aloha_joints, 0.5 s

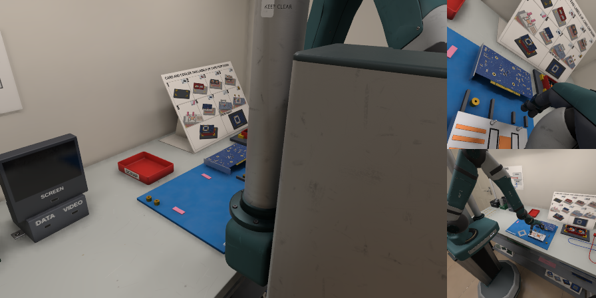R joints -51 32 128 -17 -10, 356 377 87, 9 -6 -99, 52 85 0, 96, tips 15 -12 123, 21 104 125, 4 106 125. Torso joints 714. Base. Camera -343 22 478, 71 55 -43, 62 -79 2
[-0.885, 0.555, 2.239, -0.301, -0.171, 1.00, 0.015, -0.012, 0.123, 0.021, 0.104, 0.125, 0.004, 0.106, 0.125, 0.714, 0.000, 0.000, 0.000]

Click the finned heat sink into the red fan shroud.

[-0.886, 0.680, 2.199, -0.388, -0.178, 1.00, 0.015, -0.012, 0.124, 0.021, 0.106, 0.125, 0.004, 0.107, 0.125, 0.715, 0.000, 0.000, 0.000]
